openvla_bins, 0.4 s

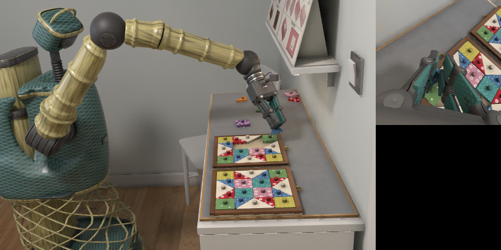R 293 -13 1413, 38 87 -31, -89 25 -39, 12. Base. Camera 629, -9 -92 -37

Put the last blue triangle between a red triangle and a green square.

99 130 132 135 182 149 0 128 128 128
